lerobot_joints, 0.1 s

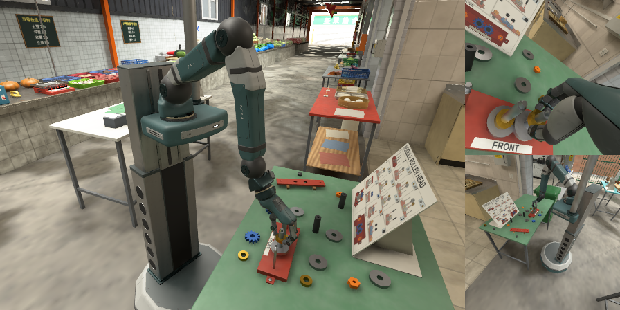R joints 1 53 119 -29 0, 552 5 83, 0 0 -100, 100 -2 0, 26, tips 15 26 124, 23 67 125, 6 68 125. Torso joints 782. Base. Camera 855 -537 652, -62 65 -44, 72 69 1
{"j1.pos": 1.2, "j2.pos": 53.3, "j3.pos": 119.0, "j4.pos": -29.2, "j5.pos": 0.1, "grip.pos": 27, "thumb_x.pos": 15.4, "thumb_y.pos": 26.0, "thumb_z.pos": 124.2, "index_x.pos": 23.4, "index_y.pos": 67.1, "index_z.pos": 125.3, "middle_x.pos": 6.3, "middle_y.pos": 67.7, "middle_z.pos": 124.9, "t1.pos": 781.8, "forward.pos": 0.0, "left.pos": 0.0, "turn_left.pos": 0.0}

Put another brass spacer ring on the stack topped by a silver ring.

{"j1.pos": 1.2, "j2.pos": 57.2, "j3.pos": 117.1, "j4.pos": -31.3, "j5.pos": 0.1, "grip.pos": 13, "thumb_x.pos": 15.4, "thumb_y.pos": 30.0, "thumb_z.pos": 123.2, "index_x.pos": 23.4, "index_y.pos": 66.1, "index_z.pos": 124.8, "middle_x.pos": 6.3, "middle_y.pos": 65.7, "middle_z.pos": 124.4, "t1.pos": 781.9, "forward.pos": 0.0, "left.pos": 0.0, "turn_left.pos": 0.0}
